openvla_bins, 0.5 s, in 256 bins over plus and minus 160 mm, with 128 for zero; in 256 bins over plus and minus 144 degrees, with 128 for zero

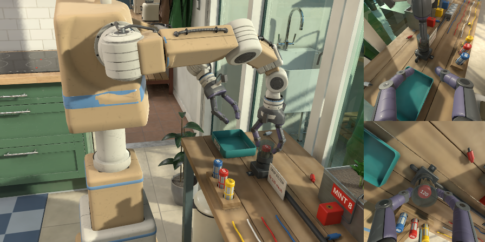R 283 86 1139, -2 90 44, 72 32 -62, 43, tips 0 -30 146, 0 30 146. L 177 -12 1217, 50 84 -21, -74 28 -62, 43, tips 0 30 146, 0 -30 147. Base. Camera 671, 2 -90 -44

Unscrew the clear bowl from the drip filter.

127 129 128 128 134 131 108 128 102 136 128 163 141 128 128 128 128 128 128 89 128 128 128 128 128 128 128 128 128
